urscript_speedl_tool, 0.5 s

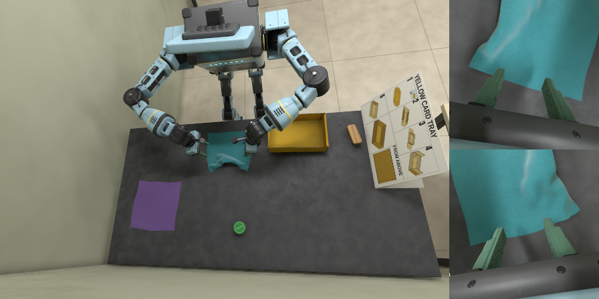R -350 1166 469, 36 93 -1, -3 0 -100, 56. L -143 1165 455, -35 94 0, 2 1 100, 56. Base. Camera 2036, -20 91 36, 98 21 0

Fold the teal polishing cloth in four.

speedl(in_tool([-0.012, 0.002, 0.048, -0.01, -0.16, 0.00]), a=5) # right
rq_move(114) # right
speedl(in_tool([-0.013, 0.014, 0.044, -0.01, -0.16, 0.00]), a=5) # left
rq_move(114) # left
set_base([0.000, 0.000, 0.000])
